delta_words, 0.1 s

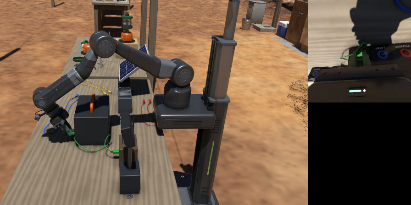R -364 809 1240, 51 86 6, -11 0 99, 17. Base. Camera 864, 3 45 89, 100 -6 0

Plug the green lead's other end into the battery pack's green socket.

R right 8 up 1 away 1 tipaway 1 close 8 B500500500
